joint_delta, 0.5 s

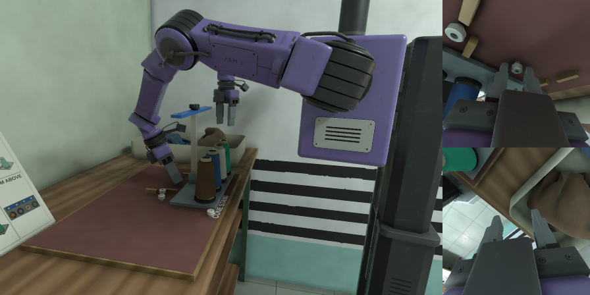R joints 112 61 72 115 -46 -105 19, 454 -239 186, 0 0 -100, 91 -41 0, 50. L joints 108 4 35 69 4 -71 83, 510 33 38, -33 -28 -90, 65 -76 0, 28. Torso joints 736. Base. Camera 62 762 341, 37 -90 -23, -92 -38 3

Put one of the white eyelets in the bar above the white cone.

L502500500500501498501481 B500500500
